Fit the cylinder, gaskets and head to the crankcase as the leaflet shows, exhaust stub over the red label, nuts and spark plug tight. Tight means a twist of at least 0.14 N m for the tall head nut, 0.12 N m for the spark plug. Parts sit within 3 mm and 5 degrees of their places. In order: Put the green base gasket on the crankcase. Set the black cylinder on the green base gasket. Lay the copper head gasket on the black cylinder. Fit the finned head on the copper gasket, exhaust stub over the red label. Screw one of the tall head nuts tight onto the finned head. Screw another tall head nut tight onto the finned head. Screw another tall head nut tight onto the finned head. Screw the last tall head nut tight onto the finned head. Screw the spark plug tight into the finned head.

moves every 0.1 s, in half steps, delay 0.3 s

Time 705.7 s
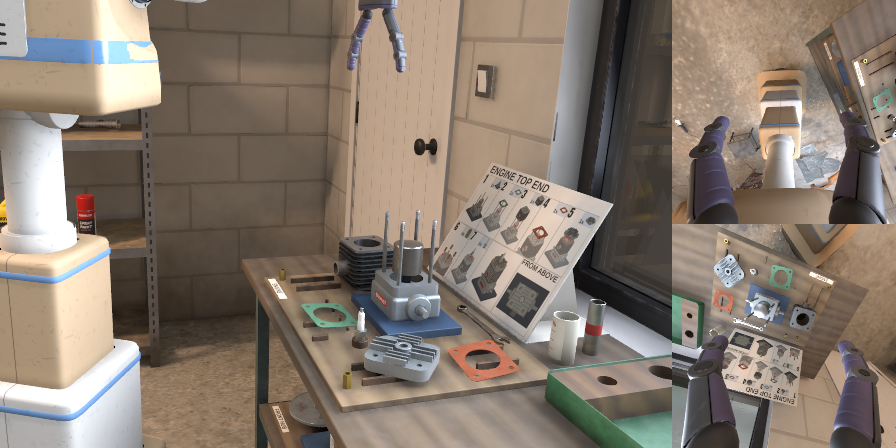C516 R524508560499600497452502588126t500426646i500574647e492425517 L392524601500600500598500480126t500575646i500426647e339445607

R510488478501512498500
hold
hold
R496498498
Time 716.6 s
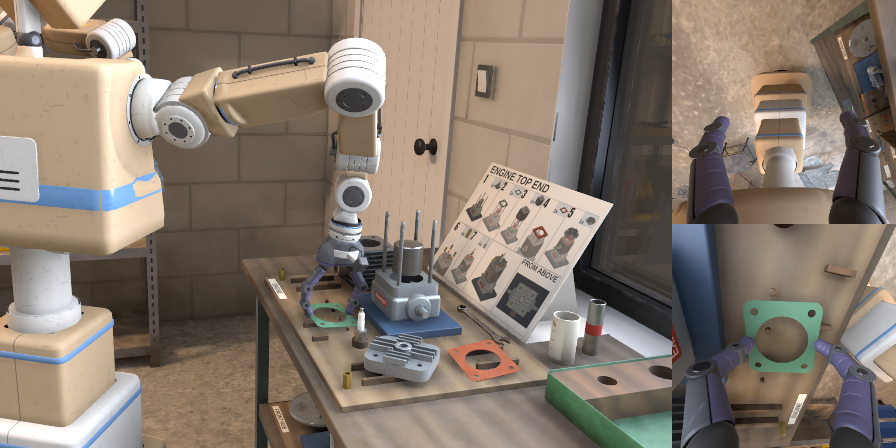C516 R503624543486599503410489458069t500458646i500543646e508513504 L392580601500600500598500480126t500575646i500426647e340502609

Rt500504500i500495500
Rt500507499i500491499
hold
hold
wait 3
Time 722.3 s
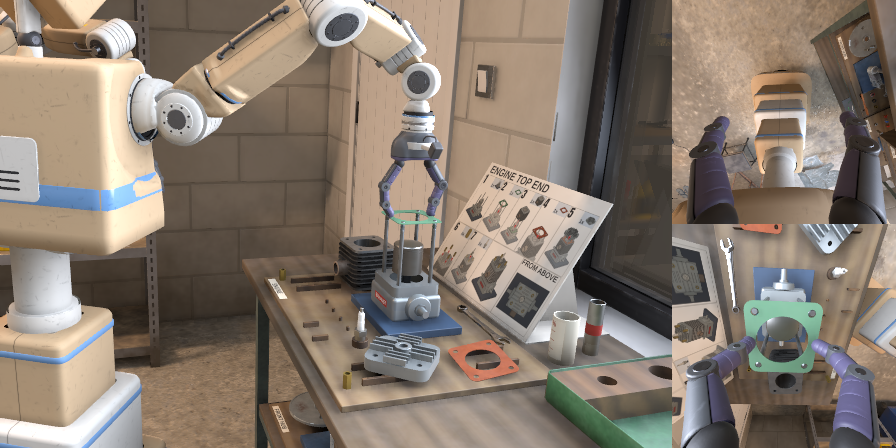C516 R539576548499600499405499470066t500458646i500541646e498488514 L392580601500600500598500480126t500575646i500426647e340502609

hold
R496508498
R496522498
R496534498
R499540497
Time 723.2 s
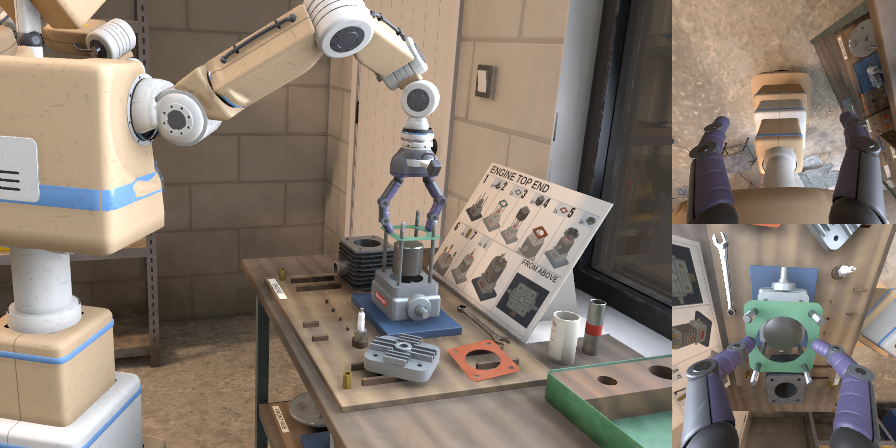C516 R539584548499600499404499470066t500458646i500541646e500492513 L392580601500600500598500480126t500575646i500426647e340502609

R497546496
R496546498
R496540498
R498536499
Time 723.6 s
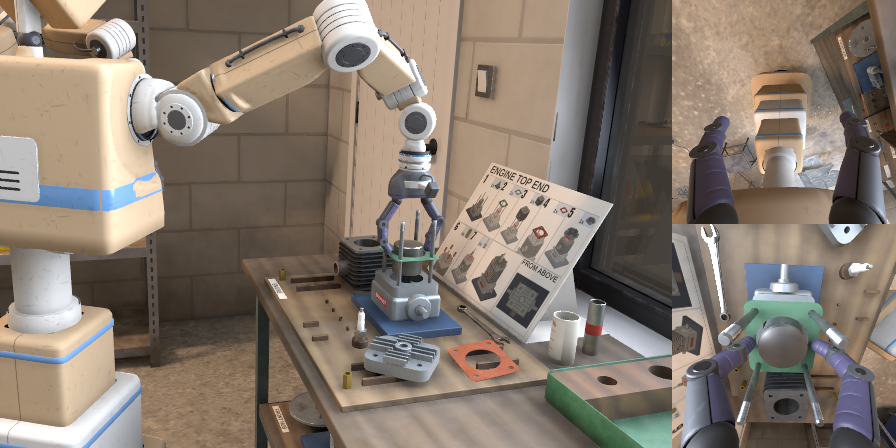C516 R539595548500600499404499470066t500458646i500541646e504499513 L392580601500600500598500480126t500575646i500426647e340502609

R498526499
R496518498
hold
R496500498
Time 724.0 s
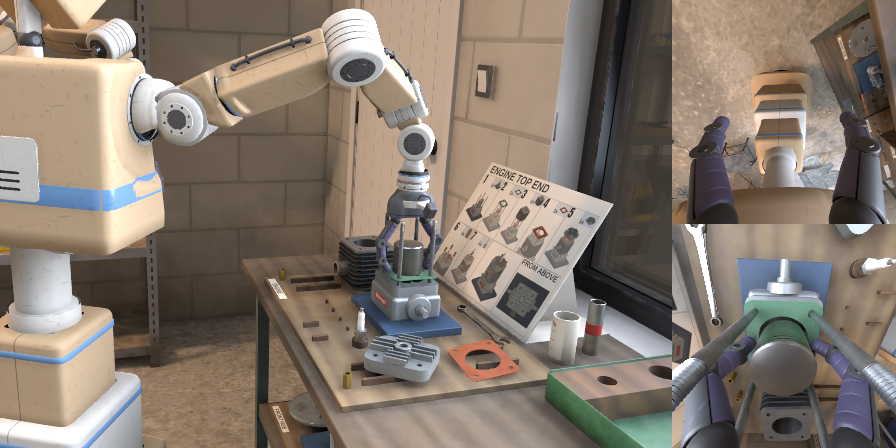C516 R539604548500600499404499470066t500458646i500541646e507504514 L392580601500600500598500480126t500575646i500426647e340502609

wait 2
Rt500505500i500493500
Rt500498501i500501501
Rt500490500i500510500
Rt500487500i500513500
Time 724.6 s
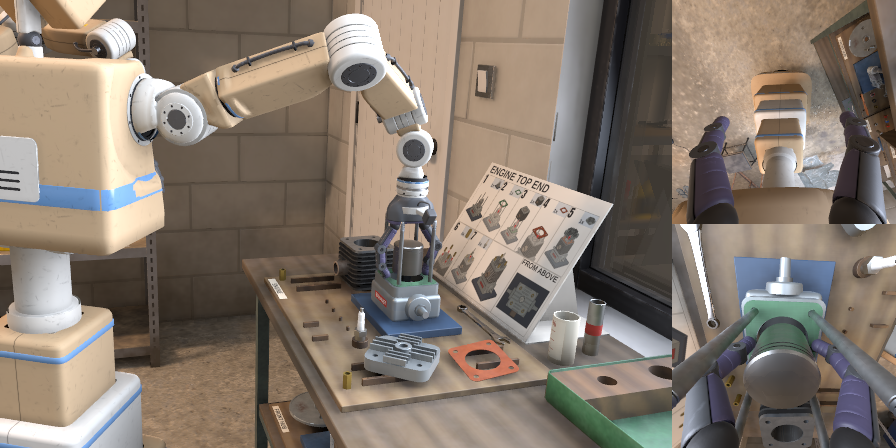C516 R539605548500600499404499470066t500458646i500541646e507504514 L392580601500600500598500480126t500575646i500426647e340502609

Ri500513500
Ri500506500
Rt500499500
hold
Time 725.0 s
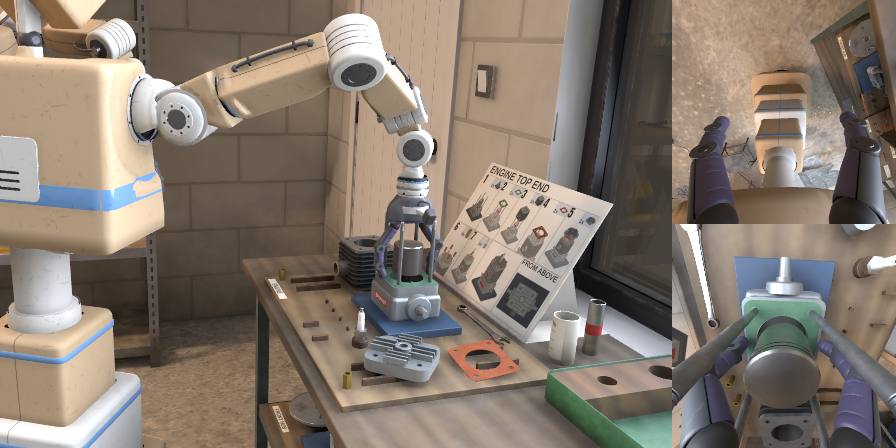C516 R539605548500600499404500470089t500447646i500552647e507504514 L392580601500600500598500480126t500575646i500426647e340502609

R496484498
R496464498
R498436499
R496408498
R496390498
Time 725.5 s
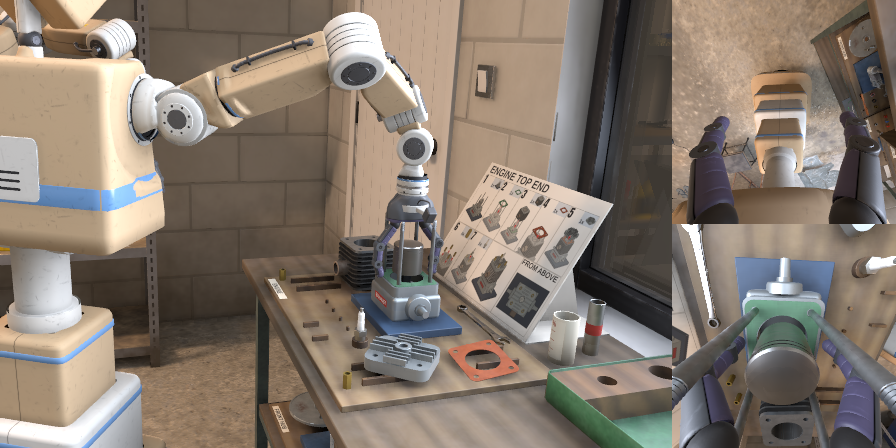C516 R539603548500600499404500470092t500446646i500554647e507504513 L392580601500600500598500480126t500575646i500426647e340502609

R496382498
R496388498
R496400498
R496428498
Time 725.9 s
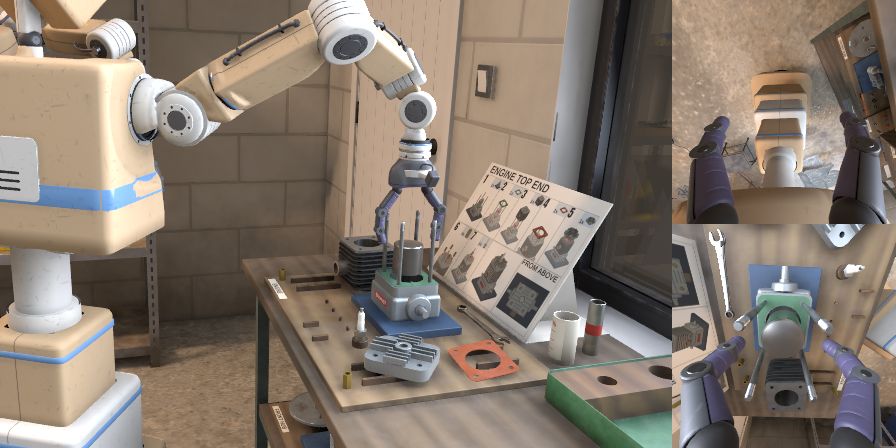C516 R539582548500600499404500470092t500446646i500554647e500491513 L392580601500600500598500480126t500575646i500426647e340502609

R498464499
hold
hold
hold
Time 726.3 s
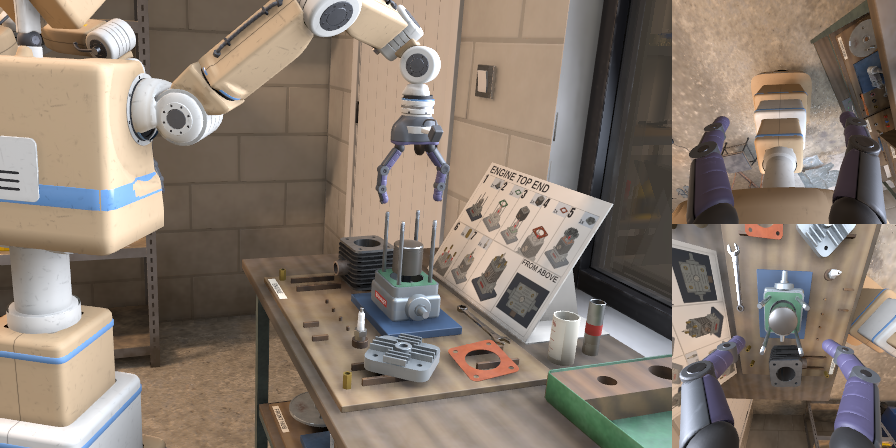C516 R539567548500600499405500470092t500446646i500554647e494484515 L392580601500600500598500480126t500575646i500426647e340502609

hold
R495496497
hold
R496498495
hold
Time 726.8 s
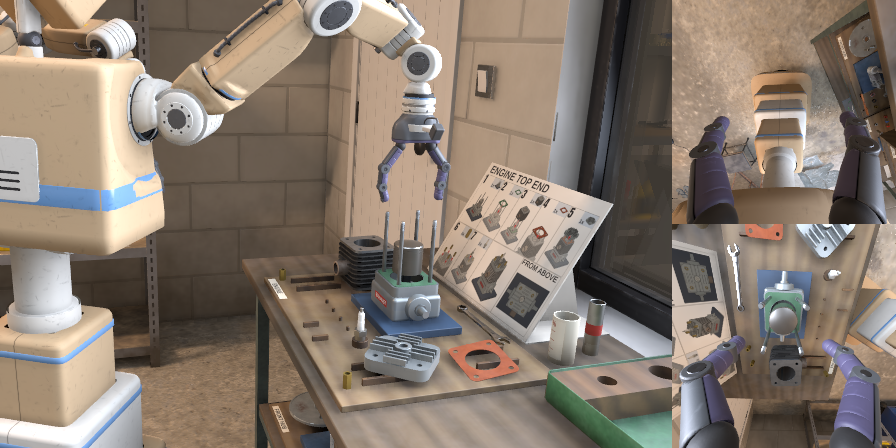C516 R539567548500600499404500470092t500446646i500554647e495484515 L392580601500600500598500480126t500575646i500426647e340502609

hold
hold
R488498525500520500500t500488500i500512500
R480500553500542500500t500486500i500516499
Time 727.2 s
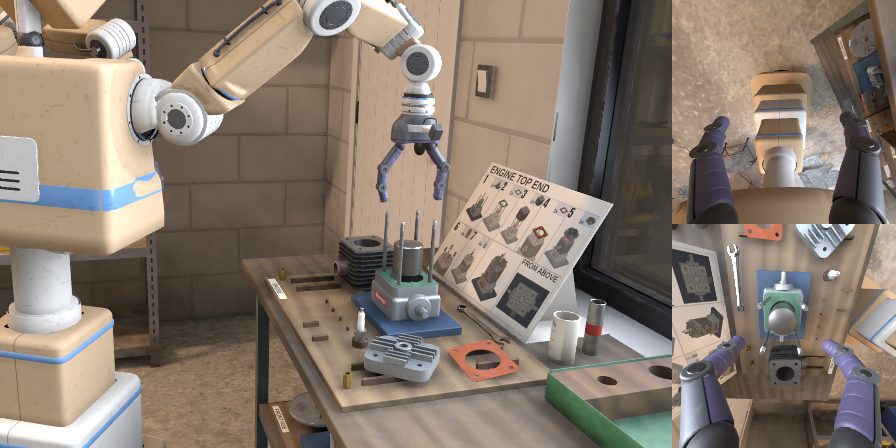C516 R539567547500600499404500470092t500446646i500554647e494484515 L392580601500600500598500480126t500575646i500426647e340502609

R473506581500562500500i500513499
R468512595501574498500t500493499
R461520604503584499500
R459528603503588499500t500499500
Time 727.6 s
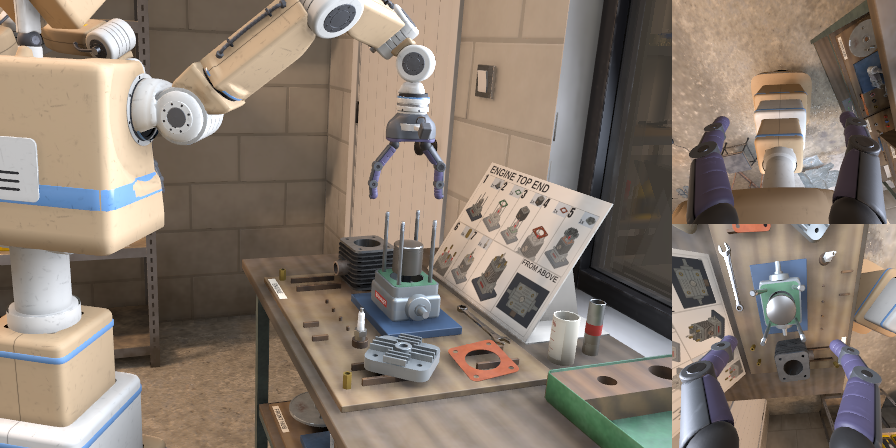C516 R536568557500600498400500495118t500433646i500568647e497485520 L392580601500600500598500480126t500575646i500426647e340502609

R456544592503586499500
R453560581503586499500
R456576563503584499500
R464584544503580499500
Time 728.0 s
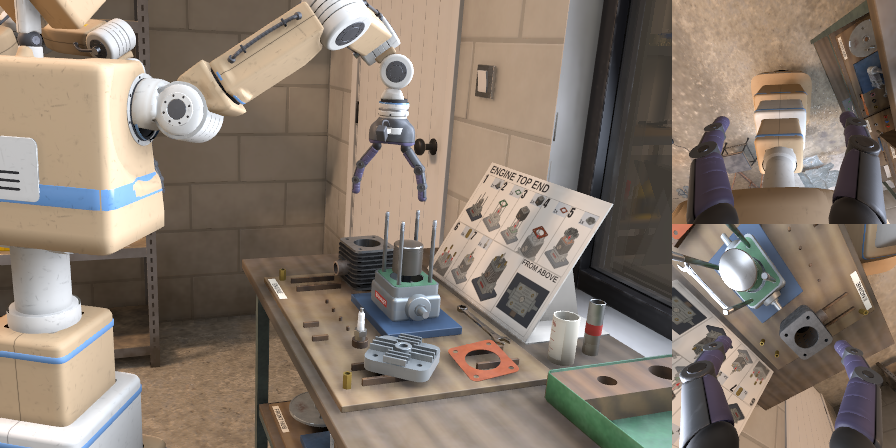C516 R530573576500600499411501546123t500430646i500569646e500489529 L392580601500600500598500480126t500575646i500426647e340501609

R478576524503564499500
R487560511504546500500
R493532501503526499500
R496510498
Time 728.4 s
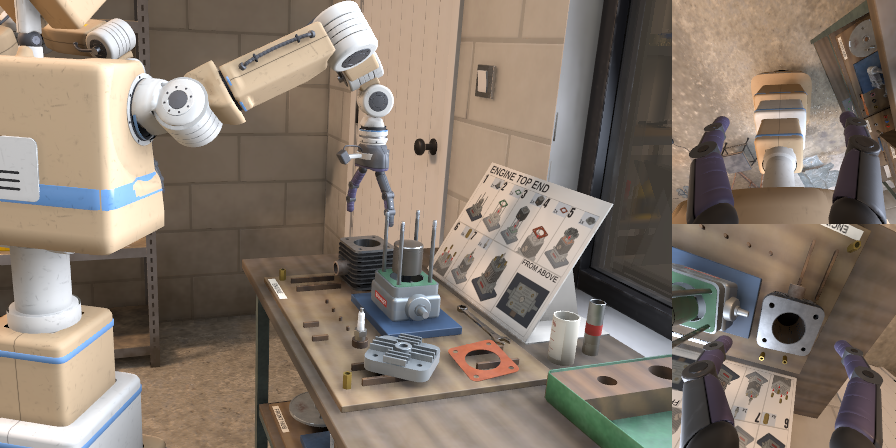C516 R522591589500600499455501589122t500430646i500569646e504500541 L392580601500600500598500480126t500575646i500426647e340501609

hold
hold
hold
hold
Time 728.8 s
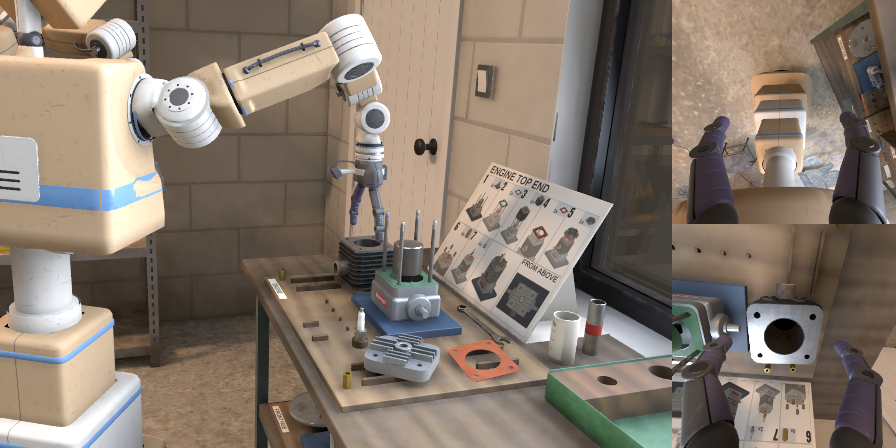C516 R521596589501600500465501594122t500430646i500569646e506503541 L392580601500600500598500480126t500575646i500426647e340501609

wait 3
R498520499
R498544499
R498558499
R496558498502498501500
R496548498
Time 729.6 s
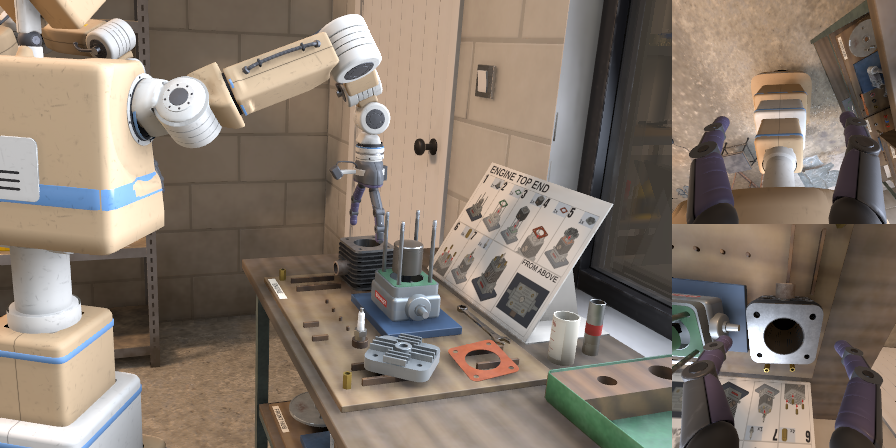C516 R522598589501600500465501594122t500430646i500569646e506504542 L392580601500600500598500480126t500575646i500426647e340501609

R497534496
R496516498
hold
hold
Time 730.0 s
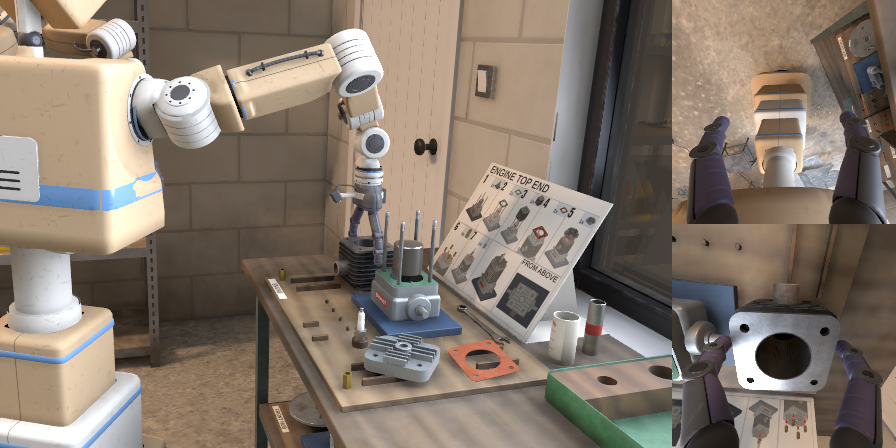C516 R522611589500600500464500593122t500430646i500569646e507510545 L392580601500600500598500480126t500575646i500426647e340501609

hold
R499496497t500506500i500494500
hold
Ri500495500
Rt500502500i500495500
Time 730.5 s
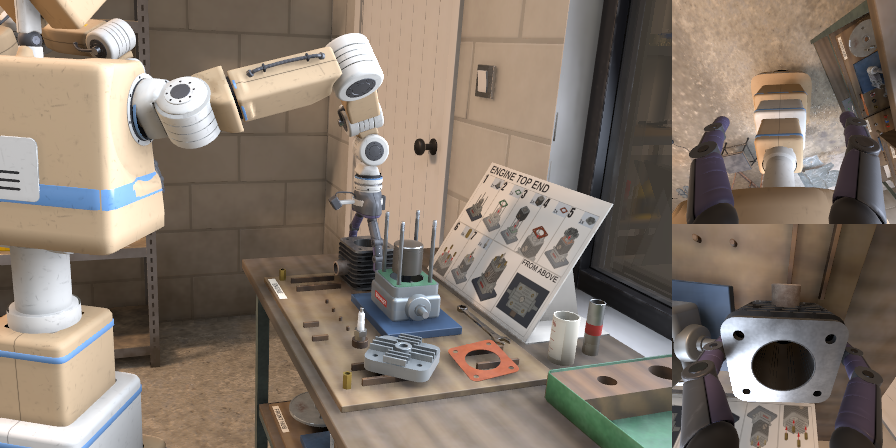C516 R521612589500600500464500593122t500430646i500569646e508511545 L392580601500600500598500480126t500575646i500426647e340501609

Rt500502500i500495500
Rt500502500i500495500
Rt500503500i500499500
Rt500503500
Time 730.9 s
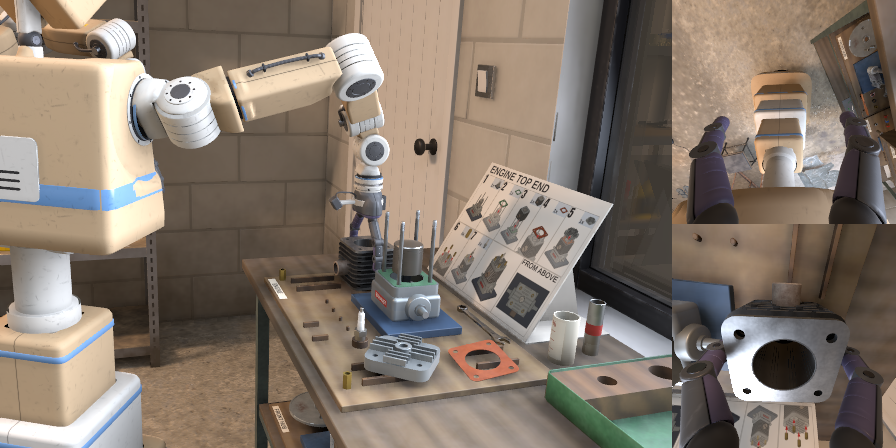C516 R522612589500600500464500593107t500437646i500561647e508511545 L392580601500600500598500480126t500575646i500426647e340501609

Rt500501500i500499500
Rt500511501i500479501
Rt500524501i500459498
Rt500535499i500445492
Ri500447492
Rt500537497i500446490
hold
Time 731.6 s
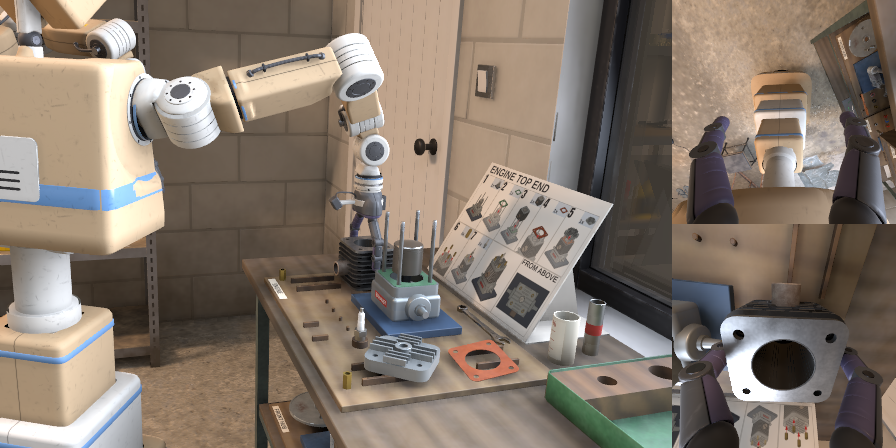C516 R522612589500600500464500593100t500441646i500558647e508511545 L392580601500600500598500480126t500575646i500426647e340501609

hold
hold
R497492501
R497488501
R497484501
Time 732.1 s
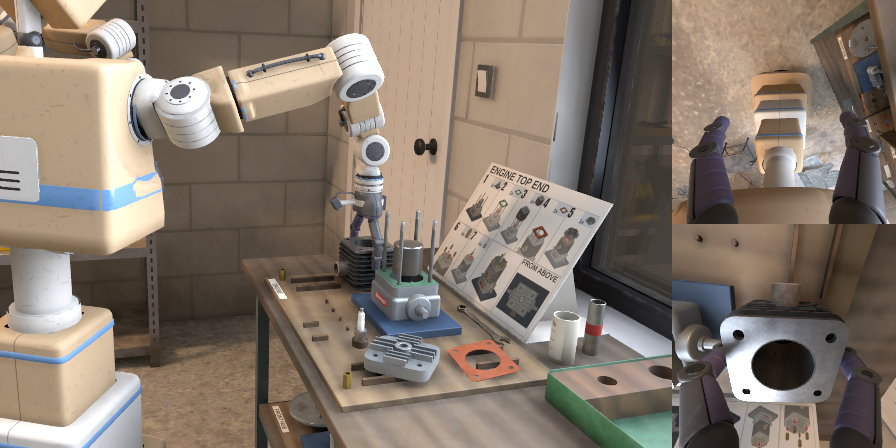C516 R522612589500600500464500593099t500441646i500557647e508511544 L392580601500600500598500480126t500575646i500426647e340501609

R496478500
R496472498
R496468498
R496458498
R496456498
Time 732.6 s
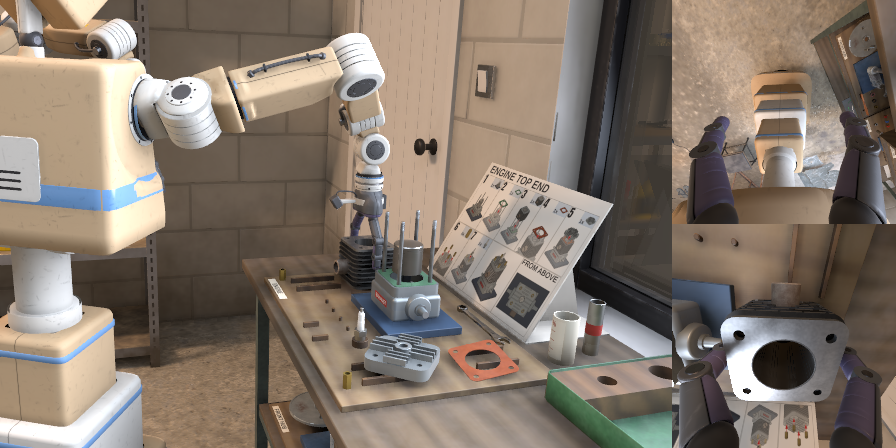C516 R522611589500600500464500593099t500442646i500557647e508510544 L392580601500600500598500480126t500575646i500426647e340501609

R496468498
hold
hold
hold
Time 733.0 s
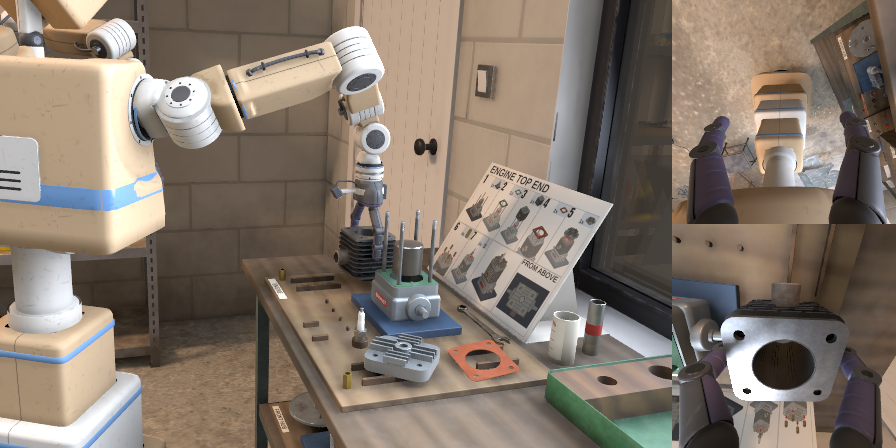C516 R522606589500600500464500593099t500442646i500557647e507507543 L392580601500600500598500480126t500575646i500426647e339501609

R497464496
R498438492
R500412484
R506398473
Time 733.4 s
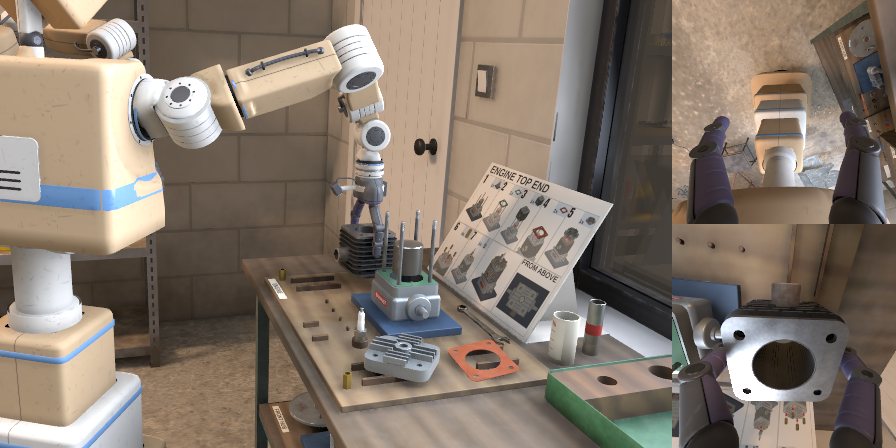C516 R522605589500600500464500593099t500442646i500557647e507506542 L392580601500600500598500480126t500575646i500426647e340501609

R508392465500502500500e482452470
R509392459e473442469
R512394454499502497500e465436472
R514396450499504497500e459434475
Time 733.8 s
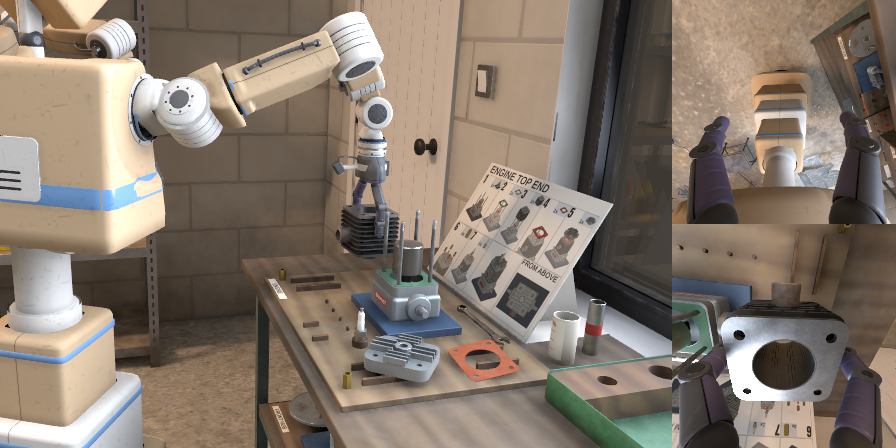C516 R522591587500600500464500593099t500442646i500557647e506501537 L392580601500600500598500480126t500575646i500426647e339501609

R515402444e456438476
R517404441500504500500e458446477
R521410436e461456479
R524418431499504497500e467464482
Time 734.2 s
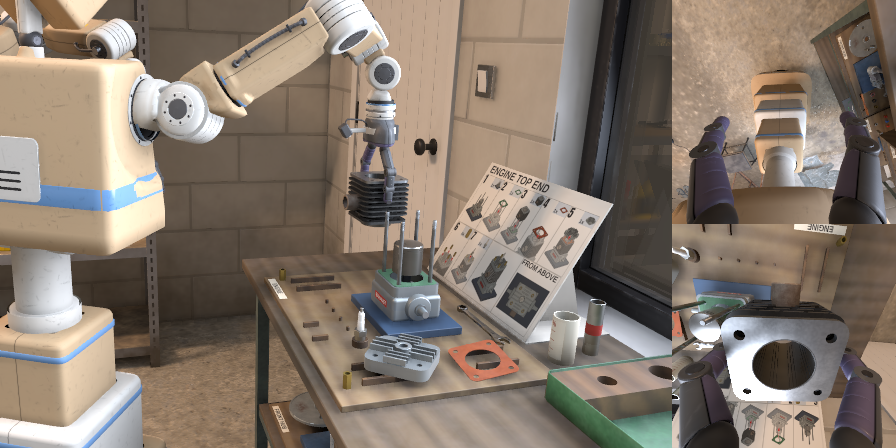C516 R525571578500600501466499594099t500442646i500557647e500489529 L392580601500600500598500480126t500575646i500426647e339502609

R529436422e468470483
R533458415e475480484
R535496416500502500500e494500474
R531530428e514520467
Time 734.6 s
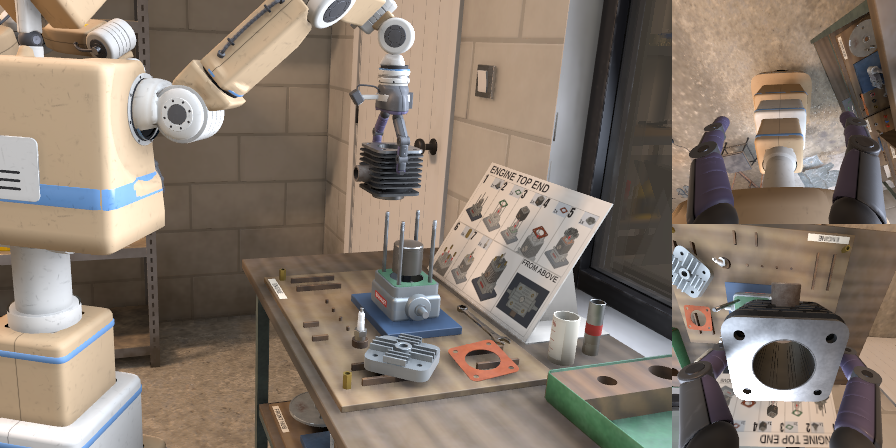C516 R530554565500600502468499595099t500442646i500557647e492480522 L392580601500600500598500480126t500575646i500426647e340501609

R517550457498502499500e523528474
R505550482e522526485
R496528498e514516496
Re505506503
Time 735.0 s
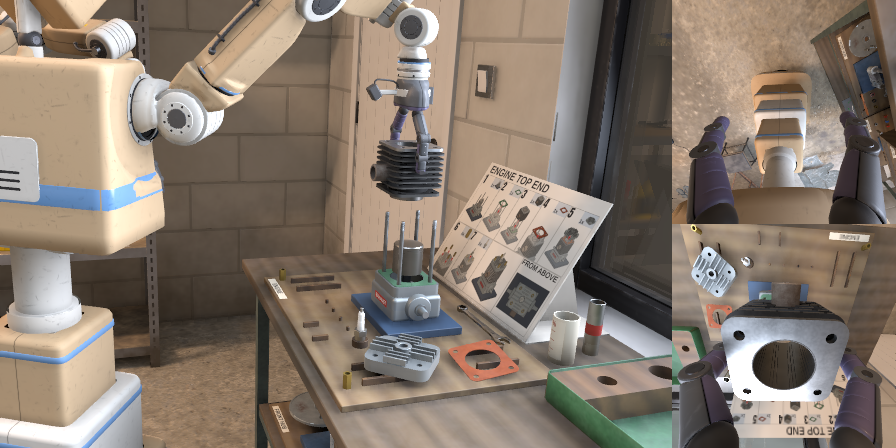C516 R537554549500600502470498595099t500442646i500557647e490479515 L392580601500600500598500480126t500575646i500426647e340501609

hold
hold
hold
hold
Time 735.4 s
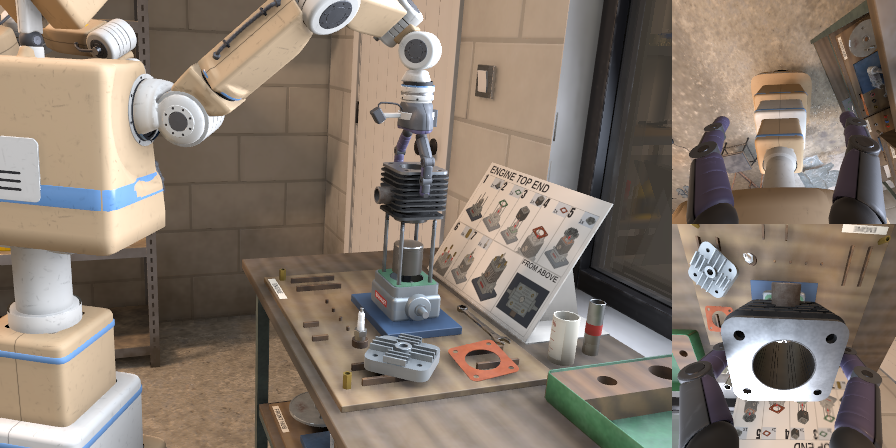C516 R538562547501600501470499595099t500442646i500557647e493483512 L392580601500600500598500480126t500575646i500426647e339502609

R496492500
R496494500501500498500
R495498497
R495500497
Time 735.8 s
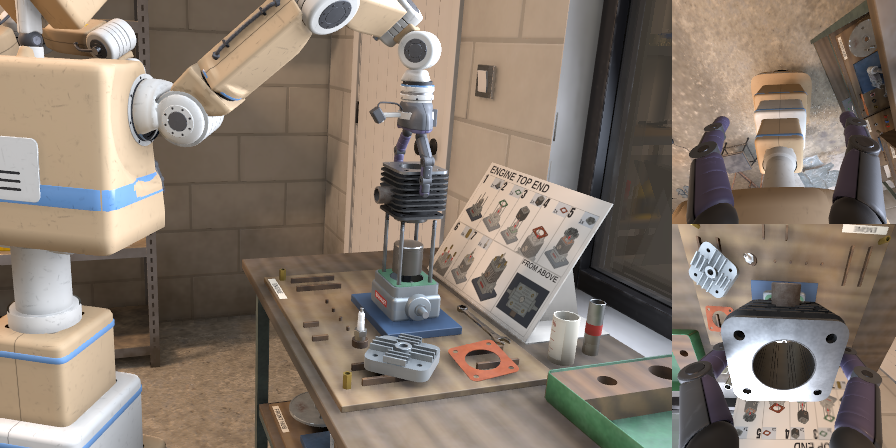C516 R538562547501600501470499595099t500442646i500557647e493483512 L392580601500600500598500480126t500575646i500426647e339502609

R496502498
R496502498
R496502498
R496498498
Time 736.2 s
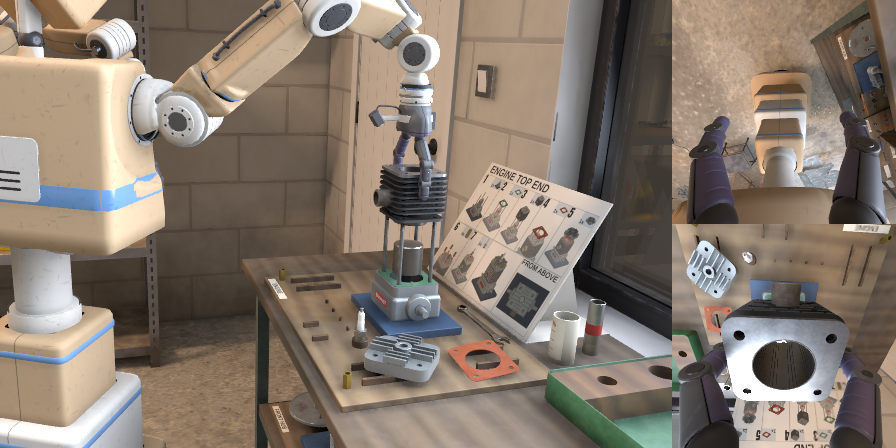C516 R538563547501600501470499595099t500442646i500557647e494484511 L392580601500600500598500480126t500575646i500426647e339502609

hold
R495492497
hold
hold
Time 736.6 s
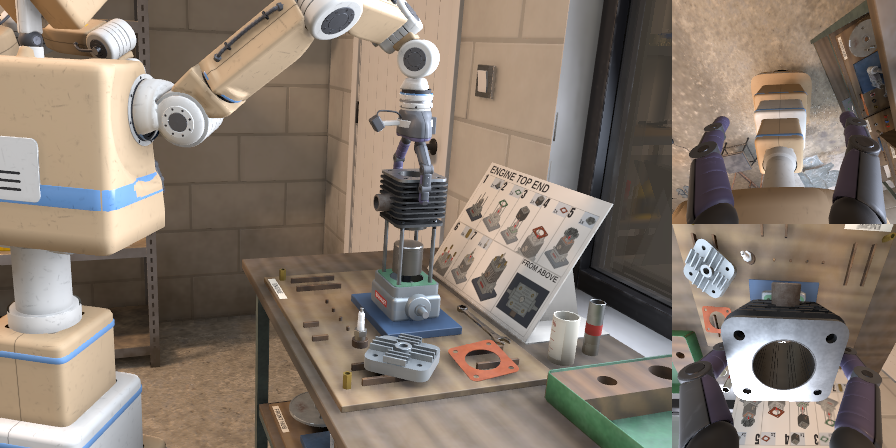C516 R538565547501600501470499595099t500442646i500557647e495485511 L392580601500600500598500480126t500575646i500426647e339502609

R496490498
R496496498
R496506498
R496520498
R496530498
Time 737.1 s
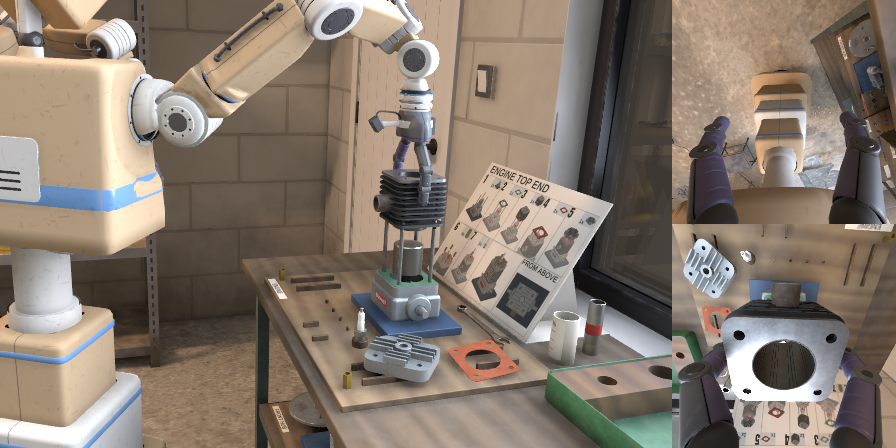C516 R538566547501600501470499595099t500442646i500557647e495485510 L392580601500600500598500480126t500575646i500426647e339502609

R496536498
R496538498
R496538498
R495538497
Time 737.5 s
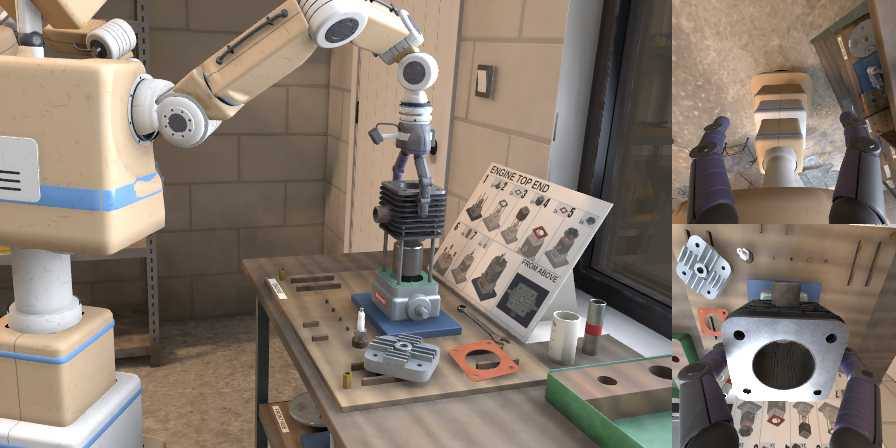C516 R538572547501600501470499595099t500442646i500557647e497488509 L392580601500600500598500480126t500575646i500426647e339502609

R495540497
R496540498
R496536498
R496532498t500536498i500447490
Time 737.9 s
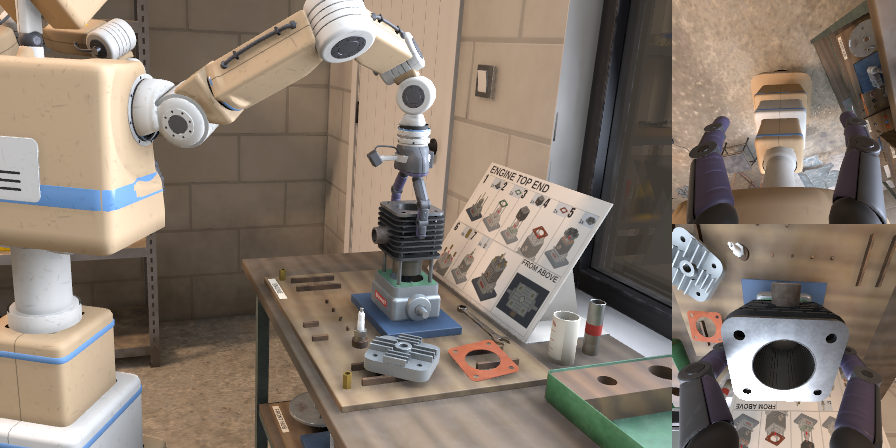C516 R538582548501600501470499595099t500442646i500557647e500493508 L392580601500600500598500480126t500575646i500426647e339502609

R496522498
R496514498
R496504498
hold
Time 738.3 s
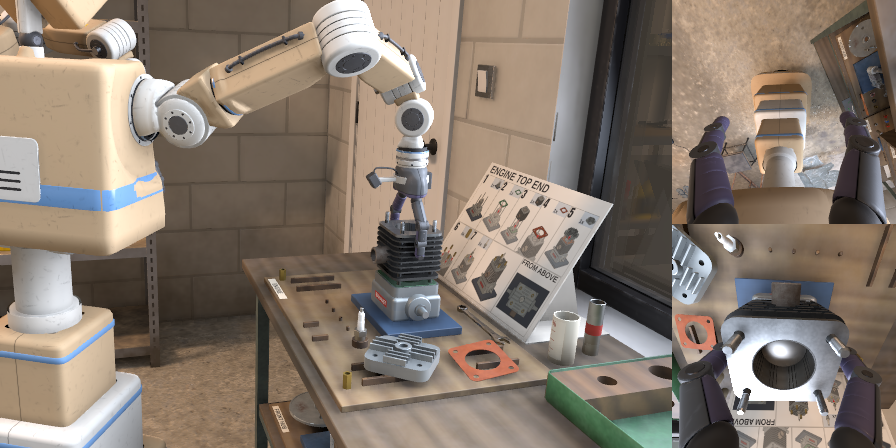C516 R538593548501600501470499595099t500442646i500557647e504500508 L392580601500600500598500480126t500575646i500426647e339502609

R495494497
hold
hold
R496492498
hold
